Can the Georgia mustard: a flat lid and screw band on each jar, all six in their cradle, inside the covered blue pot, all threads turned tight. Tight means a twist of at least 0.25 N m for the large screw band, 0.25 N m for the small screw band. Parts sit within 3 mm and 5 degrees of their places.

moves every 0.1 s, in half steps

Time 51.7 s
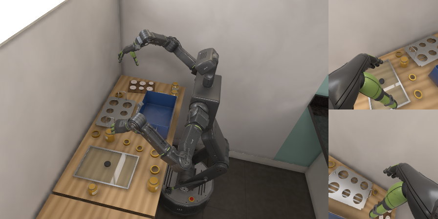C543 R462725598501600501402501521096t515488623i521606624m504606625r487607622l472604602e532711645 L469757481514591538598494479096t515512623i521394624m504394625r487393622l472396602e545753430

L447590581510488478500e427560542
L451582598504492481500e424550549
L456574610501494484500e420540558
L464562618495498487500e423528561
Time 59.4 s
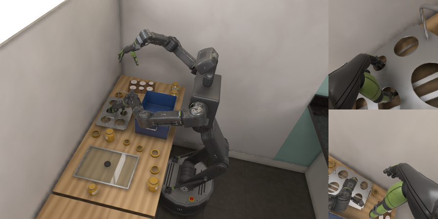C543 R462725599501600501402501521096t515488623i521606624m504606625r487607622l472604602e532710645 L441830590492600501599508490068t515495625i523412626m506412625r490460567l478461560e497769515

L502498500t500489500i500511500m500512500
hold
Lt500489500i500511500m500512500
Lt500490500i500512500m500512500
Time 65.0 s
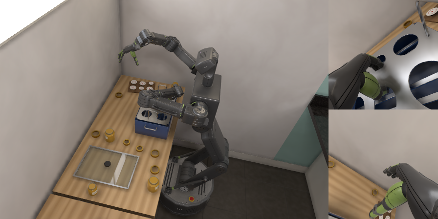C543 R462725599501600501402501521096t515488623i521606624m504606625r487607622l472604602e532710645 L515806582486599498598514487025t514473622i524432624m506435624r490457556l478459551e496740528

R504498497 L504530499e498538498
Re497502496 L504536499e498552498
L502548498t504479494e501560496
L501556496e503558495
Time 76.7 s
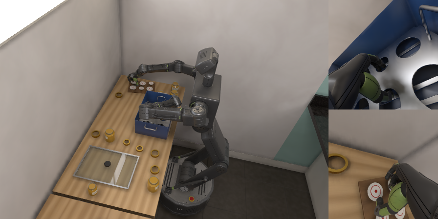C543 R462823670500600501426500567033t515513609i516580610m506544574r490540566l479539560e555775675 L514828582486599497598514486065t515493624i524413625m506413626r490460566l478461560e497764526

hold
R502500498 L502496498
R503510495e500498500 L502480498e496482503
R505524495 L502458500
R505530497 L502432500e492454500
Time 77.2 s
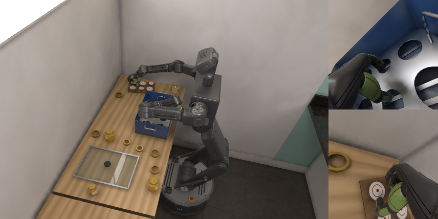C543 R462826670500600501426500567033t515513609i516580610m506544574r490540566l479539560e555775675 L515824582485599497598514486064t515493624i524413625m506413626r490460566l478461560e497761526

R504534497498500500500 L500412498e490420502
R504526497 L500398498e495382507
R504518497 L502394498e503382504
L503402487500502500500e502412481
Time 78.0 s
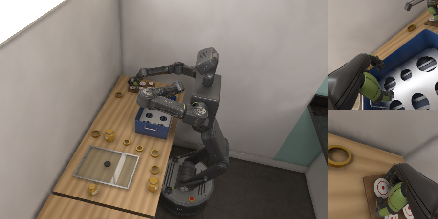C543 R463832669500600500426500567033t515513609i516580610m506544574r490540566l479539560e555778674 L514791575486599498598513483064t515493624i524413625m506413626r490460566l478461560e495731517

L475494477500512498500
R502498500 L464500485500514498500
L455506481500514498500
L446508468502516498500
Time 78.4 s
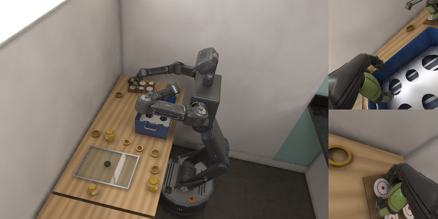C543 R463833670500600499426500567033t515513609i516580610m506544574r490540566l479539560e556778674 L507791571487599499596512474064t515493624i524413625m506413626r490460566l478461560e494731503

L437510454502516498500e513504387
L433510436502516498500
L432508422502516498500
L440506410500514498500
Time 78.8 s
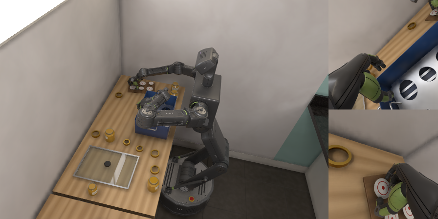C543 R463832669500600500426500567033t515513609i516580610m506544574r490540566l479539560e556778674 L493793558490599501592510462064t515493624i524413625m506413626r490460566l478461560e499733476

L449506402500512498500
L460506398500510498500e580514377
L471506392500510498500
L485504391500510498500
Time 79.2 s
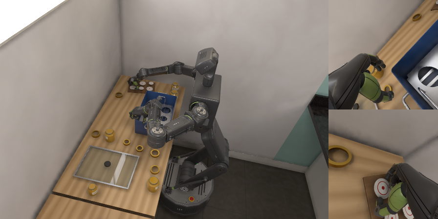C543 R463832669500600500426500567033t515513609i516580610m506544574r490540566l479539560e556778674 L483795537491600501589508455064t515493624i524413625m506413626r490460566l478461560e516737449

L495504389500510498500
L507504390500510498500
L516504392500510498500
L528506400500510498500
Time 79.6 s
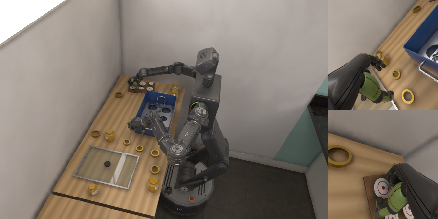C543 R463832669500600500426500567033t515513609i516580610m506544574r490540566l479539560e556778674 L484796514493600502585507448064t515493624i524413625m506413626r490460566l478461560e542744431

L536504407500510498500
L544504417500512498500
L548504427498512498500e610534487
L550506436498512498500e598534498
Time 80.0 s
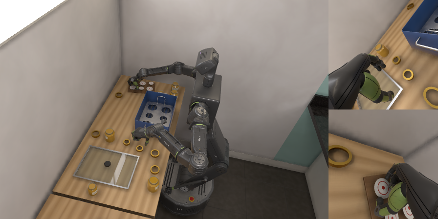C543 R463832669500600500426500567033t515513609i516580610m506544574r490540566l479539560e555778674 L492797495494600502581506442064t515493624i524413625m506413626r490460566l478461560e568752426

L550506445500512498500e587530506
L547506451500512498500
L546506458498512498500
L548506465498512498500
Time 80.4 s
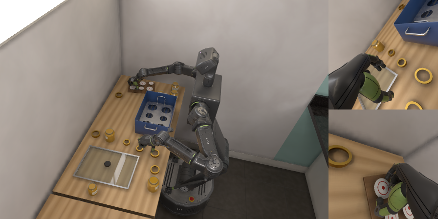C543 R463832669500600500426500567033t515513609i516580610m506544574r490540566l479539560e555778673 L502799484495600502576505435064t515493624i524413625m506413626r490460566l478461560e586757427

L549506471498512498500
L548506476499512496500e550514516
L543506479499512496500
L532506475500512498500
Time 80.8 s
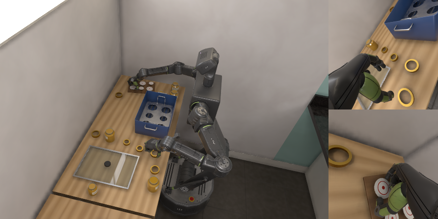C543 R463832669500600500426500567033t515513609i516580610m506544574r490540566l479539560e555778673 L512801479497600502570503428064t515493624i524413625m506413626r490460566l478461560e598759431

L523506464498512498500
L513508444498514498500
L504508423499516496500e500508502
L501510406499516496500e494510499
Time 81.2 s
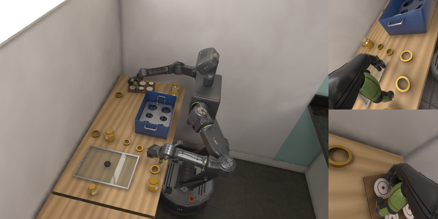C543 R463832669500600500426500567033t515513609i516580610m506544574r490540566l479539560e555778673 L515803467499600501562502422064t515493624i524413625m506413626r490460566l478461560e601760432

L499512400498516498500e489504496
L501512408498512498500e491500496
L502508424498508498500e485500495
L503506444
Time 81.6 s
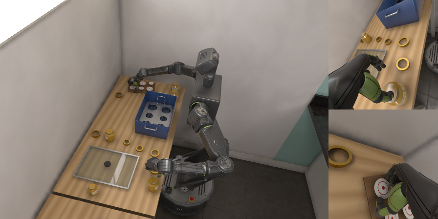C543 R463832669500600500426500567033t515513609i516580610m506544574r490540566l479539560e555778673 L515805447500600500555500416064t515493624i524413625m506413626r490460566l478461560e599761432

L502504463
L502500481
hold
hold
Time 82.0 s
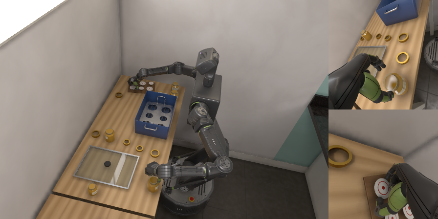C543 R463832669500600500426500567033t515513609i516580610m506544574r490540566l479539560e555778673 L515806442500600500554500416064t515493624i524413625m506413626r490460566l478461560e598761431

L502498502
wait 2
L503498504
R501498504
L503498504
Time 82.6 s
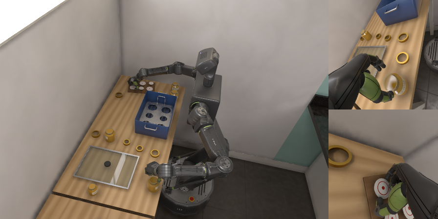C543 R462832669500600500426500567033t515513609i516580610m506544574r490540566l479539560e555778673 L515806442500600500554500416064t515493624i524413625m506413626r490460566l478461560e598761431

hold
R502498502
hold
Rt501506498i501495498
R504500501
R504500501502500500500
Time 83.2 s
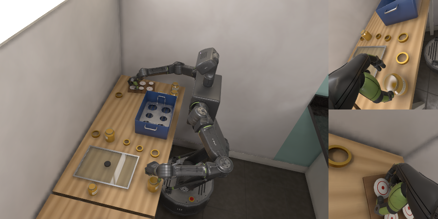C543 R463832670500600500426500567029t516516608i516578609m506544574r490540566l479539560e555778674 L515806442500600500554500416064t515493624i524413625m506413626r490460566l478461560e598761431

Rt499500500i499500500
Rt500502500i500497499m500500497r500500498l500500498
Rt500503500r500500497l501500497
Rm500500497
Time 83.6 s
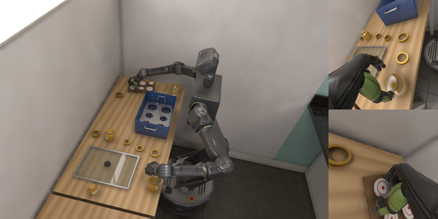C543 R463832670500600501426500567030t516516608i516578609m506544572r490540564l479539557e555778673 L515806442500600500554500416064t515493624i524413625m506413626r490460566l478461560e598761431

Rm500500497r500500497l501501497
Rm500500497r500500497
Rm500500497l500500498
Rm500500497r500500497l500500498
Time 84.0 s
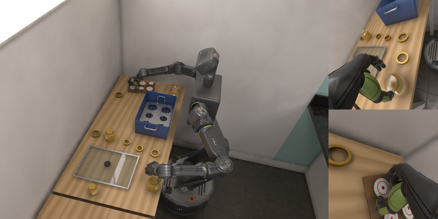C543 R463832670500600501426500567030t516516608i516578609m506544568r490540561l479540555e555778674 L515806442500600500554500416064t515493624i524413625m506413626r490460566l478461560e598761431

hold
Rm500500497r500501498l500501498
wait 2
R502486502r500501499 L500510498t500503500i500497500m500497499
R502474502 L497524495m500497499
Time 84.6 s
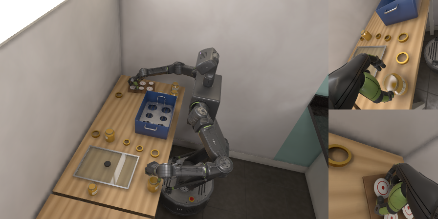C543 R463832669500600501426500567030t516516608i516578609m506544565r490541558l478541553e555777674 L515807442500600500554500416065t515493624i524413625m506413625r490460566l478461560e598761431

R500466502 L497530495m500498500
R500470502 L499530496
R502480502 L502526500
L502518502
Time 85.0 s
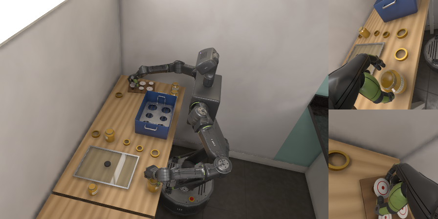C543 R463826670500600501426500567030t516516608i516578609m506544565r490541558l478541552e555776675 L514814441500600500554500416070t515495624i524410625m506411625r490460566l478461560e597762431

hold
L502500502
hold
hold
L502496502500502500500t500493500i500507500m500506500
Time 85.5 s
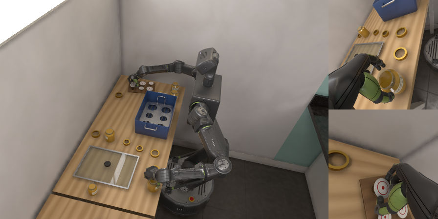C543 R463826670500600501426500567030t516516608i516578609m506544565r490541558l478541552e555776675 L514815441500600500554500416070t515495624i524411625m506411625r490460566l478461560e597762431

Lt500487500i500513500m500512500
Lt500487500i500513500m500512500
Lt500489500i500512500m500512500
Lt500497500i499501500m500501500
L502496500t501486498i499506499m500505498r500500498l501500498
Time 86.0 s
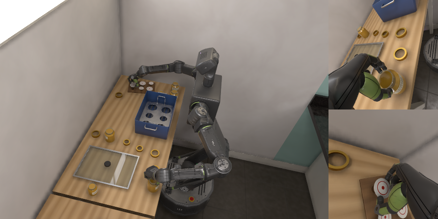C543 R463826670500600501426500567030t516516608i516578609m506544565r490541558l478541552e555776675 L514815441500600500554500416048t515485625i524423626m506422626r490460566l478461560e597762431

L502486500t502474494i498511498m500510496r500500497
L500474500t502471493i499514498m500513496l501500497
L497458505t502470493i498517497m500516496r500500497e498498498
L493450508m499517496r500500497l501500497e493500497
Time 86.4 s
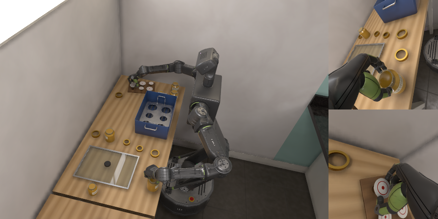C543 R463826670500600501426500567030t516516608i516578609m506544565r490541558l478541552e555776675 L514811441500600500554500416046t515483624i524423625m507422625r490460563l479461557e597761431

L477460517t502470492
L461476527r500500497l500500498
L450492533i499516497m500515495l500500498
L450504533
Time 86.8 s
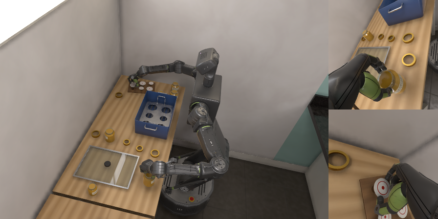C543 R463826670500600501426500567030t516516608i516578609m506544565r490541558l478541552e555776675 L506806446500600500554500416046t515483624i524423625m505423625r490460559l479461554e590759428

Rt499503499r499501499 L462520524r500499498l500499498
R502498502 L481530514
L495530507
L503524504r500499498l500499499
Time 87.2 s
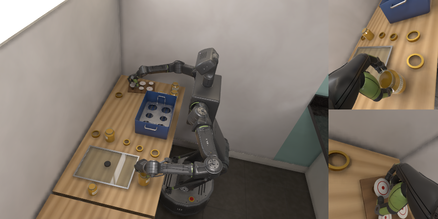C543 R463826670500600501426500567030t515516608i516578609m506544565r490542557l478541552e555776675 L500812449501600500554500416045t515483624i524424625m506423625r490459558l479460552e584758427

L503516504
R502498502 L502510502
L500502502t503469492r499498499l500499500
hold
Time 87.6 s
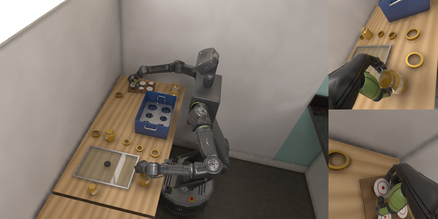C543 R463826670500600501426500567030t515516608i516578609m506544565r489542557l478541552e555776675 L500815450500600500554500416045t515483624i524424625m506423625r490458556l478459551e584758427

hold
hold
L502496500
hold
hold
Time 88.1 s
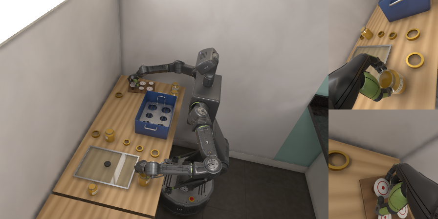C543 R463826670500600501426500567030t515516608i516578609m506544565r489542557l478541552e555776675 L500815450500600500554500416045t515483624i524424625m506423625r490457556l478458551e584758427

hold
L502494502
hold
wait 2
R502496502 Lt502471493i498515497m500514496
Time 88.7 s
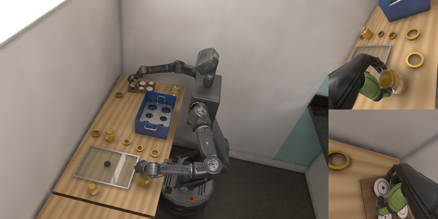C543 R463826670500600501426500567030t515516608i516578609m506544565r489542557l478541552e555776675 L500814450500600500554500416045t515483624i524424625m506423625r490457556l478458551e584758427

R502480502 L502498502t501486498i499507499m500507499
R502460502 Lt500501500i500499500m500499500
R502438502 Lt500502500i500498500m500498500
R502420502 Lt500504500i500496500m500496500
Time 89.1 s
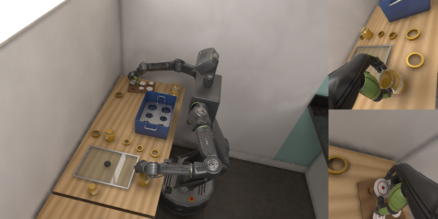C543 R463816670500600501426500567030t515516608i516578609m506544565r489542557l478541552e555773676 L500814450500600500554500416050t515486624i524421625m506420626r490457556l478458551e584758427

R502406502 Lt500511500i500489500m500489500r500502502l500501502
R502402500 L502496502t500512500i500487500m500487500r500501504
R502412500 L504486499t500508500i500492500m500493500r500502507l501502505
R502428502e488468502 L504472499t500502500i499499500l501501503
